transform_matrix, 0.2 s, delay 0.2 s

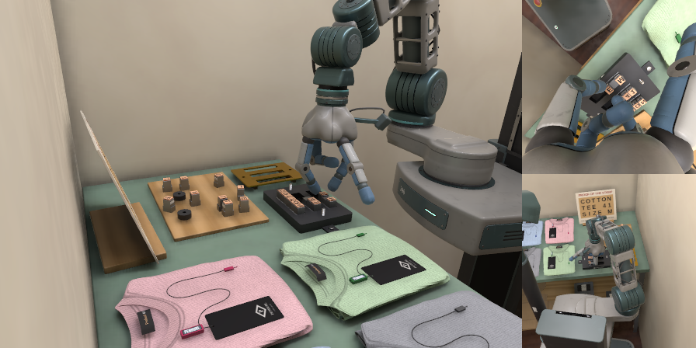R 389 42 53, 2 6 -100, 97 26 4, 21, tips 0 -20 157, 126 0 136, 0 20 158, 23 0 98. Base. Camera 650 702 353, -18 -91 -37, -98 19 2
matrix: -0.259 0.966 0.020 0.389 0.964 0.258 0.065 0.042 0.057 0.036 -0.998 0.053; gripper: 0.021; thumb: 0.000 -0.020 0.157; index: 0.126 0.000 0.136; middle: 0.000 0.020 0.158; ring: 0.023 0.000 0.098
base: 0.000 0.000 0.000

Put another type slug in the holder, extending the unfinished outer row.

matrix: -0.521 0.853 0.015 0.440 0.853 0.520 0.052 0.024 0.036 0.039 -0.999 0.067; gripper: 0.020
